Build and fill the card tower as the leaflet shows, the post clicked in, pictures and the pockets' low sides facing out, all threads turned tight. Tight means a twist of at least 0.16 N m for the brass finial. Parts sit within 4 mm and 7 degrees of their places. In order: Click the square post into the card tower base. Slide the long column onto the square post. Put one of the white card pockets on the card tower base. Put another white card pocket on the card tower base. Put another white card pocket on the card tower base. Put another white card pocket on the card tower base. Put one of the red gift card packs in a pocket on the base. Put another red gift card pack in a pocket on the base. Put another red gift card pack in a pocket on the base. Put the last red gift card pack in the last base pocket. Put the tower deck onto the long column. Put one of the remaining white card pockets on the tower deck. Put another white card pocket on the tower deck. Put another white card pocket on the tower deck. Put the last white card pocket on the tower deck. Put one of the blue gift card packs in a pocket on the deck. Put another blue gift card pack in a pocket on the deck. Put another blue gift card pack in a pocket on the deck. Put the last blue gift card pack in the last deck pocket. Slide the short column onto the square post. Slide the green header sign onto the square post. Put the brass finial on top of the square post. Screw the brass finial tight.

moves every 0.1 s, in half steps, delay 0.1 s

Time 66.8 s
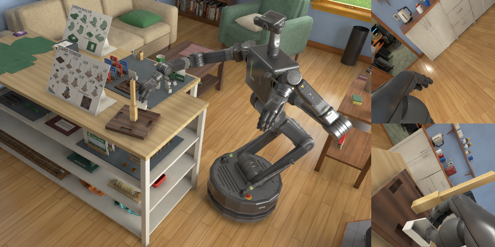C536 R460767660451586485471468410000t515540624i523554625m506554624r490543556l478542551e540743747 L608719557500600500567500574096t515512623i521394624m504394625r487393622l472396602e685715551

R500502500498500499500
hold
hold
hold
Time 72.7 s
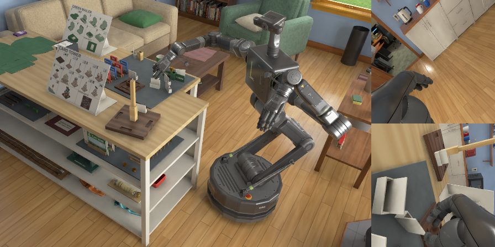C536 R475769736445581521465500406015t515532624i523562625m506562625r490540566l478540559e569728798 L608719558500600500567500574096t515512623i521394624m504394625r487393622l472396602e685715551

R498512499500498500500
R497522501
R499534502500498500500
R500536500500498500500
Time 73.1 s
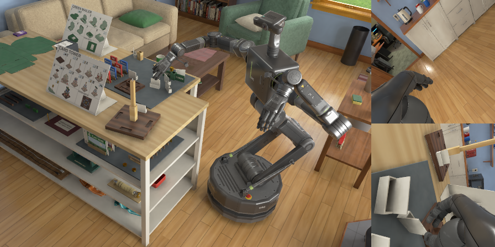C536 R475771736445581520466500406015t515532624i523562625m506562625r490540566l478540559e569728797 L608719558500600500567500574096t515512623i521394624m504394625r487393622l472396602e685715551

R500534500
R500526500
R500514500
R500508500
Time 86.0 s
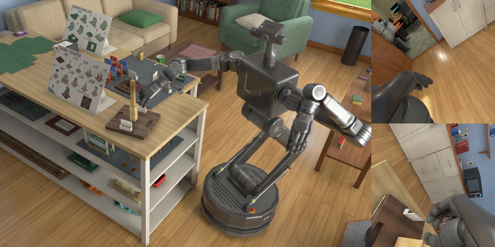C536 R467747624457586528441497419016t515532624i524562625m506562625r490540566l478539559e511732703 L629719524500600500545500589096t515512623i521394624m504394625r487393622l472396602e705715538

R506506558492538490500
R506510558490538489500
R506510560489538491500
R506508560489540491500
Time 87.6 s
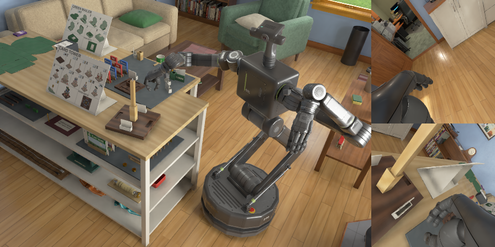C536 R474752670500599513401498513016t515532624i524562625m506562625r490540566l478539559e520734731 L629719525500600500545500589096t515512623i521394624m504394625r487393622l472396602e705715538

R497510560488538503500
R495510559487538505500
R490510559487538505500
R489510559488538508500
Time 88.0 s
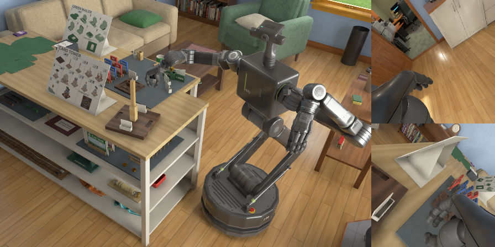C536 R473754682500600504408498539016t515532624i524562625m506562625r490540566l478539559e525733739 L629719525500600500545500589096t515512623i521394624m504394625r487393622l472396602e705715538

R486510560488540508500
R484510559490540508500
R481512560490538508500
R480510559490538508500
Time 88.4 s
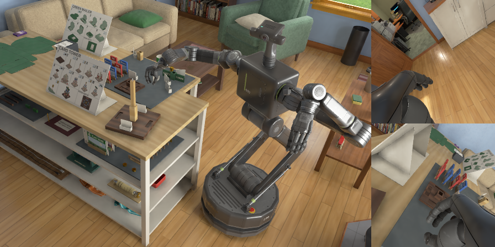C536 R471755692496600497420498559016t515532624i524562625m506562625r490540566l478539559e529731746 L629719525500600500545500589096t515512623i521394624m504394625r487393622l472396602e705715538

R478510558491538511500e518482524
R474510556491538511500e514484517
R471512557492538512500e511488514
R471512557492540512500e506494507
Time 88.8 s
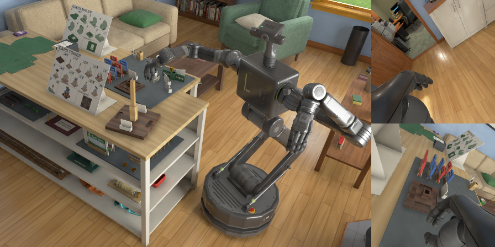C536 R465757705486599491440499580016t515532624i524562625m506562625r490540566l478539559e533728750 L629719525500600500545500589096t515512623i521394624m504394625r487393622l472396602e705715538

R472512556494540513500
R472510556494538513500
R472510556496538514500
R472512556496538514500
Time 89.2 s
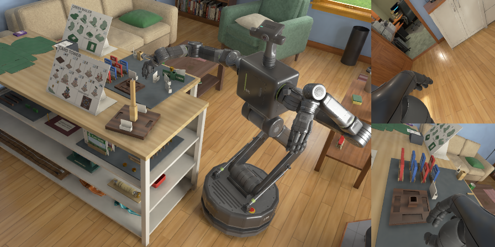C536 R460758715477597491461499592016t515532624i524562625m506562625r490540566l478539559e534727752 L629719525500600500545500589096t515512623i521394624m504394625r487393622l472396602e705715538

R470512555498538514500
R470510555498540514500
R470510555500540515500
R471510553500538515500
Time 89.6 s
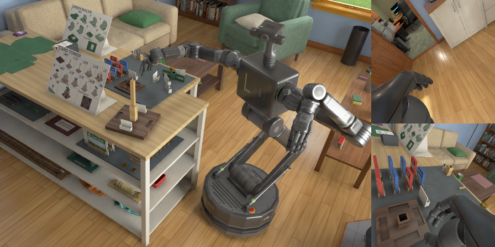C536 R453760728465594497490499600016t515532624i524562625m506562625r490540566l478539559e534729751 L629719525500600500545500589096t515512623i521394624m504394625r487393622l472396602e705715538

R471512553501538516500
R471512553502540514500
R471512553502540514500
R471512553504538515500
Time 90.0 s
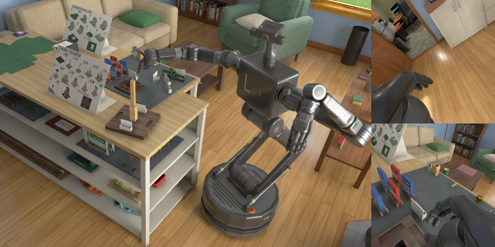C536 R447762739456590508517500599016t515532624i524562625m506562625r490540566l478539559e531733747 L629719525500600500545500589096t515512623i521394624m504394625r487393622l472396602e705715538

R471514553507538514500
R470516550507538514500
R472518547506536511500
R475520541506532511500
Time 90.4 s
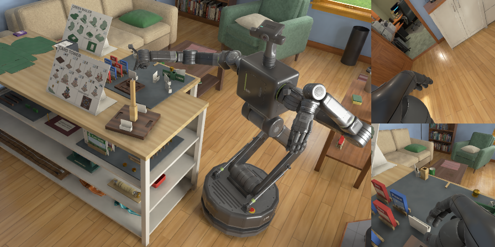C536 R441764750452585523542500591016t515532624i524562625m506562625r490540566l478539559e526736740 L629719525500600500545500589096t515512623i521394624m504394625r487393622l472396602e705715538

R481522531505524509500
R489524519504514506500
R496516509
R498508504502502501500
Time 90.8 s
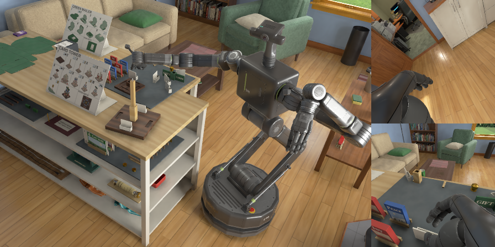C536 R437768757452581533557500582016t515532624i524562625m506562625r490540566l478539559e522738732 L629719525500600500545500589096t515512623i521394624m504394625r487393622l472396602e705715538

R500502500
hold
hold
hold
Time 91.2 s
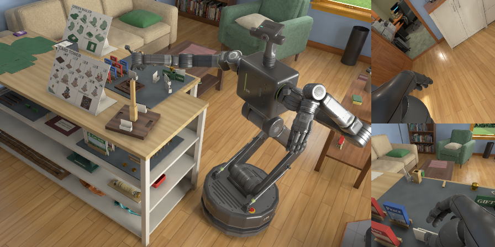C536 R437769757452581534558500581016t515532624i524562625m506562625r490540566l478539559e522738731 L629719525500600500545500589096t515512623i521394624m504394625r487393622l472396602e705715538

hold
R501502498
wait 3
R500512500
R500522500
R499532497e499504497
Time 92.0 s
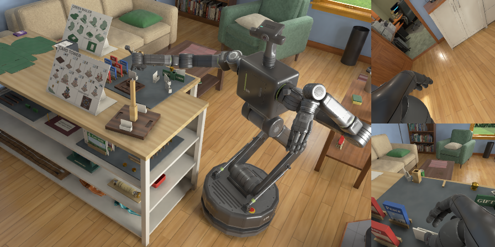C536 R437770757452581534558500581016t515532624i524562625m506562625r490540566l478539559e522738732 L629719525500600500545500589096t515512623i521394624m504394625r487393622l472396602e705715538

R501536498
R500532500
R500528500
hold
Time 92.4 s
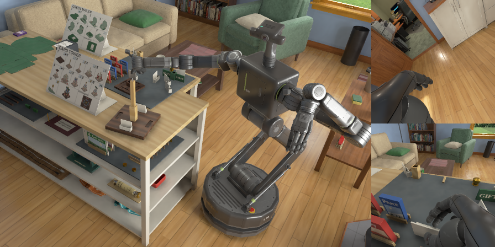C536 R437776757452581534558500581016t515532624i524562625m506562625r490540566l478539559e522740731 L629719525500600500545500589096t515512623i521394624m504394625r487393622l472396602e705715538

hold
R500502500
Rt500505500i500495500m500495500
hold
Rt500505500i500495500m500495500
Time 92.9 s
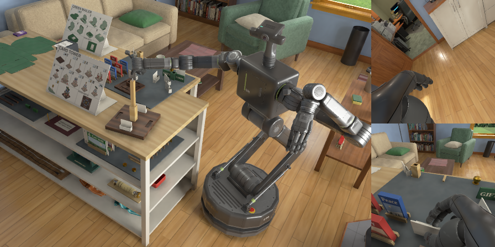C536 R437777757452581534558500581011t515534624i524560625m506560625r490540566l478539559e522740731 L629719525500600500545500589096t515512623i521394624m504394625r487393622l472396602e705715538

Rt500504500i500495500m500495500
Rt500504500i500495500m500495500
Rt500504500i500495500m500495500
Rt500501500i499499500m500499500
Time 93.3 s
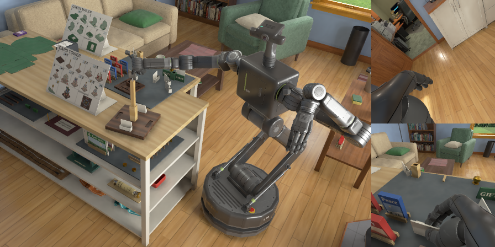C536 R437777757452581534558500581001t515538625i524554626m506554626r490540566l478539559e522740731 L629719525500600500545500589096t515512623i521394624m504394625r487393622l472396602e705715538

Rt501506498i499498499m500498499r500501499
Rt501510496i499496498m499496497r500500497l501500497
Rt501512496i499495498m499495497
Rr500500497
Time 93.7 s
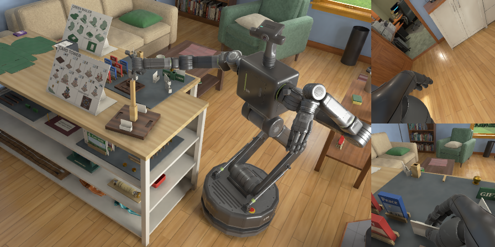C536 R437777757452581534558500581000t515539624i524553625m506554625r490540564l479539558e522740731 L629719525500600500545500589096t515512623i521394624m504394625r487393622l472396602e705715538

Ri499494498m500494497r500500497l501501498
Rr500500497l501501498
Rr500500497l500500498
Ri498495498r500500497l500500498
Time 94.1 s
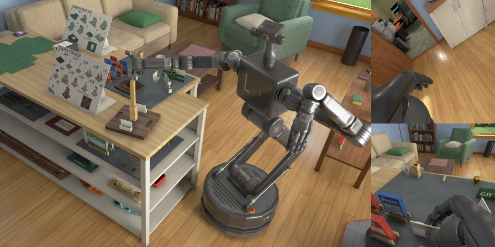C536 R437777757452581534558500581000t515540624i524553625m506553625r490540561l479540555e522740731 L629719525500600500545500589096t515512623i521394624m504394625r487393622l472396602e705715538

hold
Rr500501498l500501498
R500500500
R501484498
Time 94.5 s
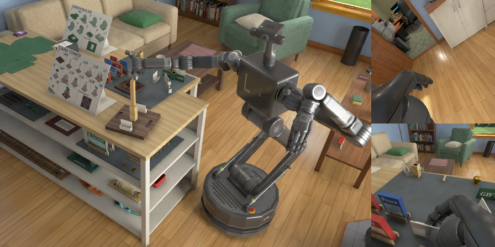C536 R437777757452581534558500581000t515540624i524553625m507553625r490540558l479540553e522740731 L629719525500600500545500589096t515512623i521394624m504394625r487393622l472396602e705715538

R502466496r500501499l500501499
R506440487500494500500
R512426475499488502500
R520426452497476503500r499501499
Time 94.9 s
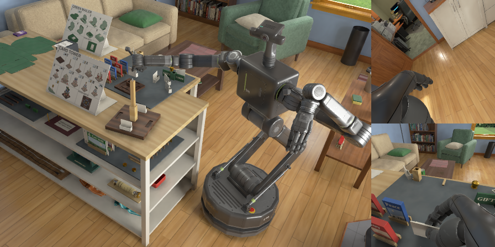C536 R437769755451581533556500583000t515540624i523553625m507553625r490541557l478542551e522738732 L629719525500600500545500589096t515512623i521394624m504394625r487393622l472396602e705715538

R528438434496468505500
R531460424496462505500e533482553
R532478420496460505500e529482546
R532494420495460502500e529482542
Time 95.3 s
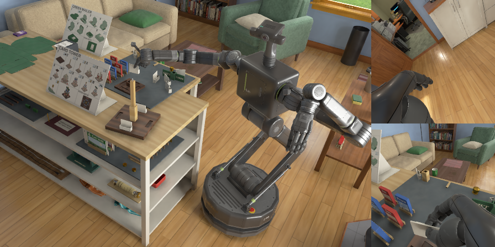C536 R442757742443580519537504593000t515540624i523553625m507553625r490542556l478542551e528735742 L629719525500600500545500589096t515512623i521394624m504394625r487393622l472396602e705715538

R533504418495460502500
R529506417495460502500
R526510419493460501500
R521510421493460501500
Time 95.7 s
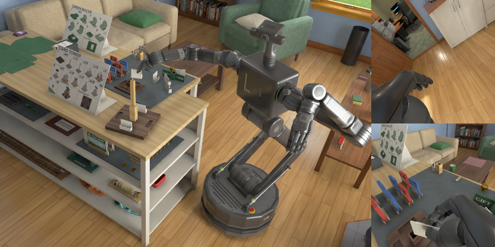C536 R449757725438579501510507599000t515540624i523553625m507553625r490542556l478542551e533732749 L629719525500600500545500589096t515512623i521394624m504394625r487393622l472396602e705715538

R515510423493460501500
R508510420493460501500
R503510422493460501500
R496512421493460501500
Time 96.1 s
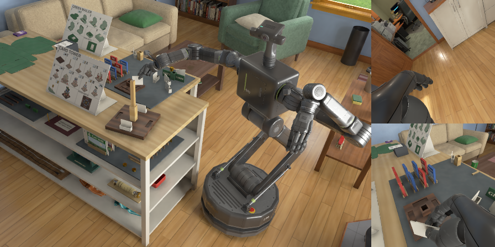C536 R452759709440578480483512598000t515540624i523553625m507553625r490542556l478542551e535731752 L629719525500600500545500589096t515512623i521394624m504394625r487393622l472396602e705715538

R491510423493460501500
R484510424494460499500e491512487
R479508426494462499500e487514481
R472510426494462499500e483520475
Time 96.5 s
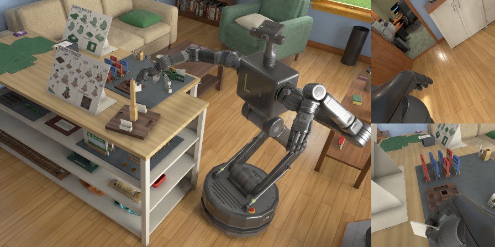C536 R450760693448577462457516589000t515540624i523553625m507553625r490542556l478542551e534734750 L629719525500600500545500589096t515512623i521394624m504394625r487393622l472396602e705715538

R467510423494460499500
R462510425494460499500
R457508425493462497500
R455510426493462497500
